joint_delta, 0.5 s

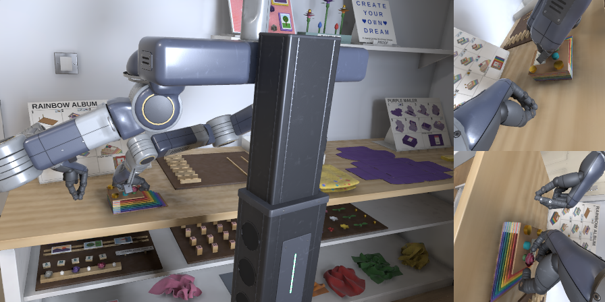R joints -24 60 -86 75 15 -96 40, 411 142 57, 34 -55 -76, 74 66 -14, 22, tips 16 21 106, 17 73 107, 6 44 74, -10 41 65, -22 39 59. L joints 76 68 -96 83 100 -59 -59, 467 309 46, 0 0 -100, -52 85 0, 0, tips 15 -43 124, 24 -51 126, 7 -51 125, -10 -42 60, -22 -40 54. Torso joints 582. Base. Camera -657 515 556, 79 -53 -30, -54 -84 6

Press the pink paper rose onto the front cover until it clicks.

R508530519537522461481501t500499500i500500501m500500500r500499501l500500500 L504548525547521479550500t501497499i499502499m500501499r500500500l501500500 B500500500
